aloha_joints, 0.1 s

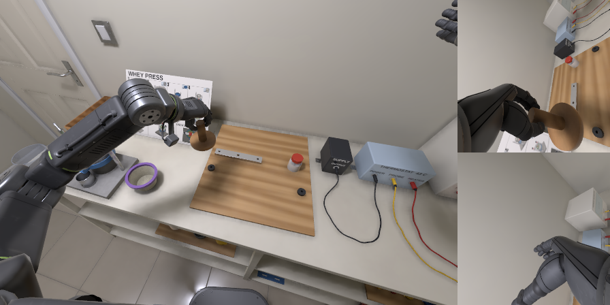R joints 0 123 25 129 -129 63 14, 518 -312 1444, 96 29 0, 28 -90 -33, 81, tips 13 -10 103, 18 89 104, 3 90 105, -11 90 102, -24 88 86. L joints 57 45 -48 119 53 -69 3, 537 111 1146, 38 5 -93, -58 79 -19, 20, tips 13 -24 104, 20 -57 105, 6 -56 105, -9 -35 47, -18 -35 43. Torso joints 827. Base. Camera 132 4 1494, 66 4 -75, 5 -100 0
[0.997, 0.784, -0.838, 2.084, 0.930, -1.211, 0.055, 0.25, 0.013, -0.024, 0.104, 0.020, -0.057, 0.105, 0.006, -0.056, 0.105, -0.009, -0.035, 0.047, -0.018, -0.035, 0.043, 0.005, 2.150, 0.431, 2.245, -2.251, 1.096, 0.248, 1.00, 0.013, -0.010, 0.103, 0.018, 0.089, 0.104, 0.003, 0.090, 0.105, -0.011, 0.090, 0.102, -0.024, 0.088, 0.086, 0.827, 0.000, 0.000, 0.000]

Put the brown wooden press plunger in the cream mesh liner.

[1.042, 0.937, -0.767, 2.084, 1.040, -1.231, 0.062, 0.06, 0.014, -0.035, 0.101, 0.019, -0.052, 0.104, 0.005, -0.051, 0.103, -0.008, -0.035, 0.047, -0.018, -0.035, 0.043, 0.004, 2.151, 0.430, 2.246, -2.252, 1.097, 0.250, 1.00, 0.013, -0.010, 0.103, 0.018, 0.089, 0.104, 0.003, 0.090, 0.105, -0.011, 0.090, 0.102, -0.024, 0.088, 0.086, 0.827, 0.000, 0.000, 0.000]
